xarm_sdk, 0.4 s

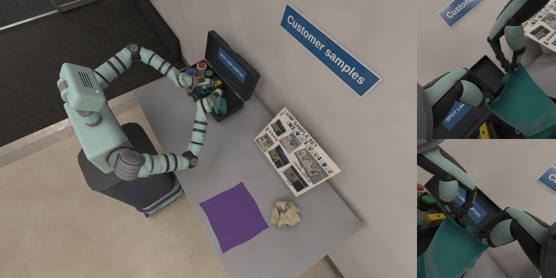R 649 -55 223, 42 24 -87, 85 22 47, 0, tips 13 29 105, 18 42 105, 5 42 106. L 650 19 211, 42 -24 -87, -85 22 -47, 0, tips 13 -37 102, 18 -47 105, 4 -46 104. Base. Camera 180 -656 1207, 23 37 -90, 82 -57 -2
right.set_servo_cartesian([649.5, -55.2, 223.4, 151.6, -6.3, 107.9])
right.set_gripper_position(5)
right.move_thumb(13.4, 29.1, 105.3)
right.move_index(18.5, 41.9, 105.5)
right.move_middle(4.7, 42.3, 105.9)
left.set_servo_cartesian([650.0, 19.1, 210.6, -151.5, -6.3, -108.1])
left.set_gripper_position(0)
left.move_thumb(12.5, -37.1, 102.5)
left.move_index(17.5, -47.3, 104.8)
left.move_middle(3.9, -46.2, 104.4)
base.move(0.0, 0.0, 0.0)

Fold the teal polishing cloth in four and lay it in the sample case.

right.set_servo_cartesian([667.6, -55.5, 210.0, 148.5, -5.5, 108.3])
right.set_gripper_position(2)
right.move_thumb(15.1, 49.0, 97.2)
right.move_index(16.2, 29.9, 99.6)
right.move_middle(3.9, 35.7, 102.6)
left.set_servo_cartesian([668.5, 19.1, 197.7, -148.7, -5.5, -108.4])
left.move_thumb(14.6, -47.3, 98.3)
left.move_index(16.8, -37.5, 100.8)
left.move_middle(4.0, -43.6, 103.2)
base.move(0.1, 0.0, 0.0)
